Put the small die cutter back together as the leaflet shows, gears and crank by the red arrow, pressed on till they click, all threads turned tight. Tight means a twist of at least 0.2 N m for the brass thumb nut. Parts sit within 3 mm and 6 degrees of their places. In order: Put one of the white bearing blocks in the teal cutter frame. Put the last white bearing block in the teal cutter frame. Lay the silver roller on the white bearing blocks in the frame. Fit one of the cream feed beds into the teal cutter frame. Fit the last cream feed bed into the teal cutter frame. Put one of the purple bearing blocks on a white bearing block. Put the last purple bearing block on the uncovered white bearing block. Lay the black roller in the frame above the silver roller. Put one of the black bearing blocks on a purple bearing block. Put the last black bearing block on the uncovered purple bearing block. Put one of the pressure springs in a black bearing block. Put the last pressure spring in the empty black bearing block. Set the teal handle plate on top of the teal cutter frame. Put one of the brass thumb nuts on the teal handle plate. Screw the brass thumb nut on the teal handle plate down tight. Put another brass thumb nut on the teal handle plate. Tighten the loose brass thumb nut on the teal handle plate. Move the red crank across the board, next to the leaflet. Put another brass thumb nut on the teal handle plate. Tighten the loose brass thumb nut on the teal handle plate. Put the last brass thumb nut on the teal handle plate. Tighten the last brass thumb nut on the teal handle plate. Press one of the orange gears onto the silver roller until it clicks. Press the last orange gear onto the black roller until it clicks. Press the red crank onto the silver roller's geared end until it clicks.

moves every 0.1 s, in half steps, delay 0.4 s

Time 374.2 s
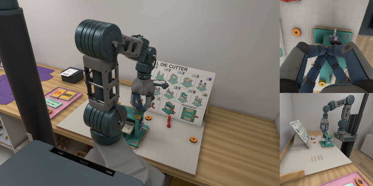C531 R508637436500600500409500459008t500486657i514500657m500513657r487500657e474543379

R500510500500626500500i500500501
R500510500500626500500m500502501
R500510500500626500500
R500510500500628500500
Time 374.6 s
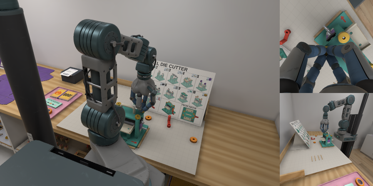C531 R508638436500600500411500545008t500486657i514500657m500513657r486500657e474543380

R500512500501628502500i501500501
R500510500501626502500m500502502
R500510500500626500500
R500510500500626500500t500499500
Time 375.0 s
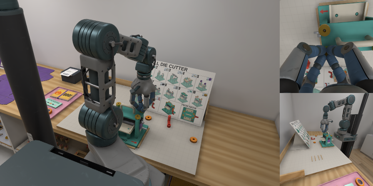C531 R508637436501600500479500598008t500487658i513500657m500513657r486500657e473543380

R500512500500626500500
R500512500501626502500m500503501
R500510500500628500500
R500510500498628501500
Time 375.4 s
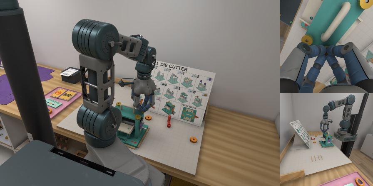C531 R508637436501600500564499577008t500486658i513500658m500513658r486500657e472543380

R500510500500626500500
R500510500501626502500
R500510500500626500500i502500501r500500501
R500510500500626500500m500503502
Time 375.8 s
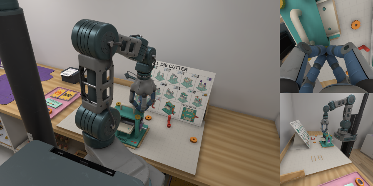C531 R508638436501600500600499499008t500486657i513500658m500513657r486500657e472543381

R499510498500628500500
R500510500500620500500t500494500i508500501m500509501r493500501
R500504500500578500500t500486500i516500500m500516500r485500501
R500498500500526500500t500485500i518500500m500516499r482500501
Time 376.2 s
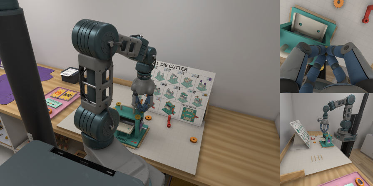C531 R508638436501600500562499421008t500486657i513500657m500513657r486500658e472543381

R498496501500468500500t500492500i510500500m500506499r483500501
R497498499500424500500t500501500i501500500m500499499r491500501
R497502495498404501500t500503500i496500500m500496499r493500501e496502500
R497504492498400501500m500497500
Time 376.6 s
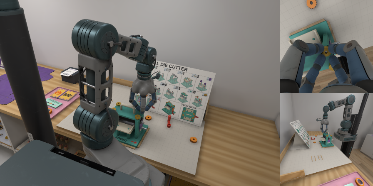C531 R508638436501600500500500400029t500477657i523500658m500524659r481500657e472543381

R498504497500400500500t500501500r492500503
R498502501500406500500
R501500502500440500500r501500501
Rr505500500
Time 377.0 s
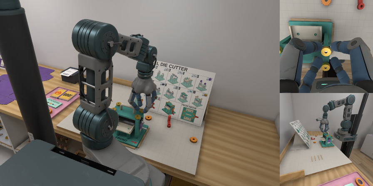C531 R509637436500600500549500413033t500474657i526500658m500526657r476500656e472543381

Rr506500499
hold
hold
R500500500500460500500
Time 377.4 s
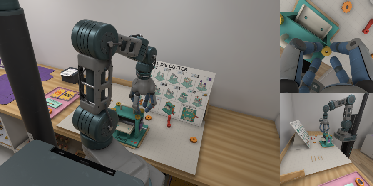C531 R508637436500600500587500451031t500475657i525500657m500525658r470500658e471543381

R500500500500426500500
R500500500500442500500
R500500500500478500500
hold
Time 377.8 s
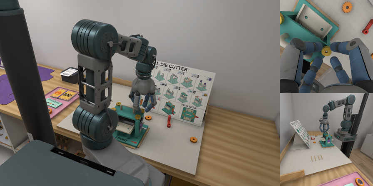C531 R508637436500600500588500453031t500475657i525500657m500525658r475500657e471543381

hold
R502508499
R502514499
R500516500
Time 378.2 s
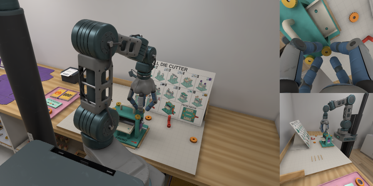C531 R508637436500600500599500485031t500475657i525500657m500525658r475500657e472543381

R500510500t500505500i495500500m500494500r505500500
R500506500
Rt500505500i495500500m500494500r505500500
Rt500504500i495500500m500495500r505500500
Rt500504498i493500497m500492496r507500497
